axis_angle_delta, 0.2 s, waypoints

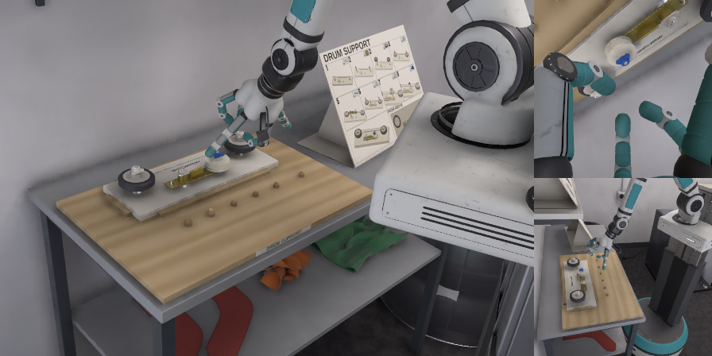R 551 -209 169, 53 -22 -82, 76 -32 57, 36, tips 0 -26 133, 113 -37 129, 15 21 133, -16 21 133, -113 -37 129. Base. Camera 43 900 748, 32 -81 -50, -91 -40 7

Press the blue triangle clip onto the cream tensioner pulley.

done
